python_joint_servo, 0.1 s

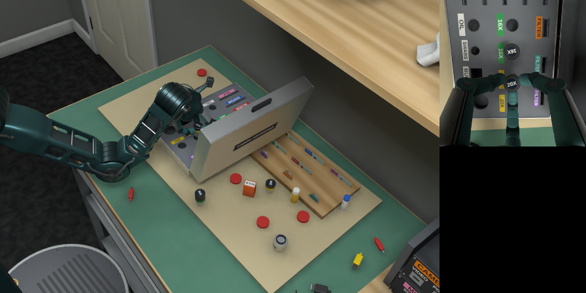R joints 33 40 106 53 -112 125, 550 -180 957, 33 -4 -94, -57 -80 -16, 23, tips 0 -22 152, 17 10 151, -16 9 152. Torso joints 567. Base. Camera -47 -887 1900, 47 48 -75, 73 -69 1
arm.servo_j([0.570, 0.705, 1.853, 0.926, -1.956, 2.173])
arm.gripper.move(0.023)
arm.move_thumb(0.000, -0.022, 0.152)
arm.move_index(0.017, 0.010, 0.151)
arm.move_middle(-0.016, 0.009, 0.152)
torso.move(0.567)
base.move(0.000, 0.000, 0.000)

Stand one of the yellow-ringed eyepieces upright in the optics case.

arm.servo_j([0.572, 0.696, 1.855, 0.925, -1.952, 2.165])
arm.gripper.move(0.009)
arm.move_thumb(0.000, -0.011, 0.147)
arm.move_index(0.005, 0.000, 0.144)
arm.move_middle(-0.004, 0.000, 0.145)
